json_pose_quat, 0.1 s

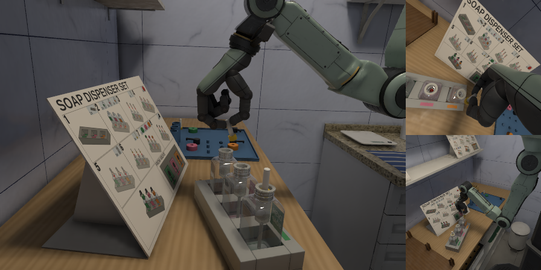R 474 180 182, -26 -12 -96, 93 24 -29, 0, tips 22 42 128, 25 66 131, 8 53 80, -13 50 71. Base. Camera 295 766 341, 36 -89 -28, -92 -39 4
{"arm": {"position": [0.474, 0.180, 0.182], "rotation": [0.069, -0.602, -0.785, 0.129], "gripper": 0.000, "thumb": [0.022, 0.042, 0.128], "index": [0.025, 0.066, 0.131], "middle": [0.008, 0.053, 0.080], "ring": [-0.013, 0.050, 0.071]}, "base": [0.000, 0.000, 0.000]}

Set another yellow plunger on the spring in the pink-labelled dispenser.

{"arm": {"position": [0.452, 0.226, 0.192], "rotation": [0.085, -0.571, -0.805, 0.138], "thumb": [0.022, 0.045, 0.127], "index": [0.025, 0.063, 0.129], "middle": [0.008, 0.052, 0.081]}}
